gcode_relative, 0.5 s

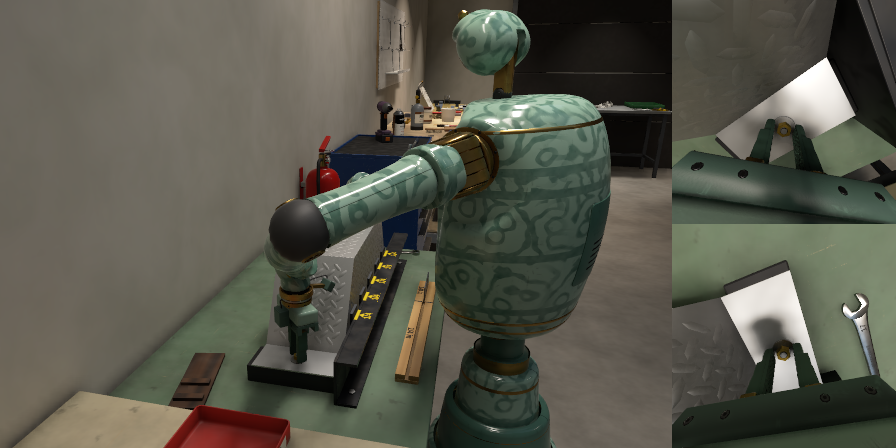R 553 -279 61, -1 -1 -100, 23 -97 1, 26. L 337 334 61, 0 -1 -100, -88 47 -1, 26. Base. Camera -282 1109 667, 53 -79 -31, -83 -56 0

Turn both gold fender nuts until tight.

T1 G91 G1 X-0.5 Y0.2 Z-0.1 A0.0 B0.1 C0.3 S0.1
T2 G91 G1 X0.4 Y-0.4 Z-0.6 A0.0 B0.0 C0.2 S0.1
